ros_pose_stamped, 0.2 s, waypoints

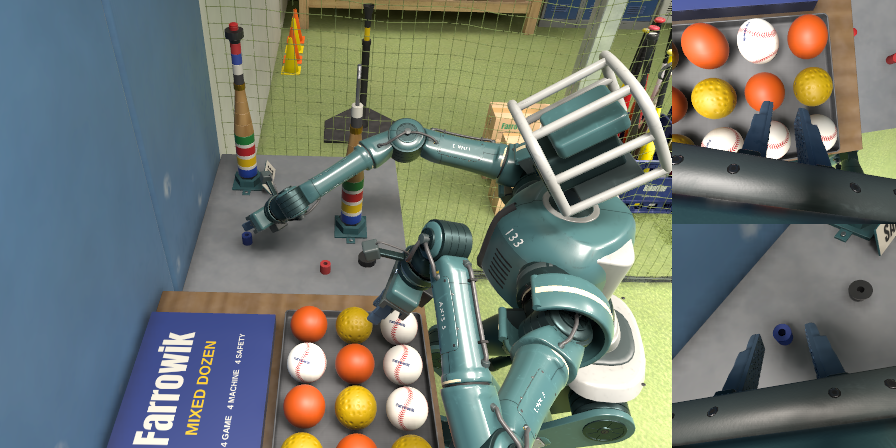R 711 -142 90, 60 -37 -71, -51 -86 1, 44. L 345 249 294, 42 -5 -91, -13 -99 0, 24. Base. Camera 305 870 1030, 14 -74 -66, -98 -21 2
right_pose: {position: {x: 0.7111, y: -0.1424, z: 0.0898}, orientation: {x: 0.891, y: -0.245, z: 0.367, w: 0.104}}
right_gripper: {position: 0.0445}
left_pose: {position: {x: 0.3448, y: 0.2489, z: 0.2944}, orientation: {x: 0.975, y: -0.064, z: 0.214, w: 0.014}}
left_gripper: {position: 0.0245}
base: {forward: 0.0000, left: 0.0000, turn_left: 0.000}

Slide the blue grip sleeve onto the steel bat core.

right_pose: {position: {x: 0.7258, y: -0.1493, z: 0.0728}, orientation: {x: 0.892, y: -0.241, z: 0.368, w: 0.103}}
left_pose: {position: {x: 0.3448, y: 0.2490, z: 0.2944}, orientation: {x: 0.975, y: -0.064, z: 0.214, w: 0.014}}
base: {forward: -0.0002, left: -0.0001, turn_left: 0.000}
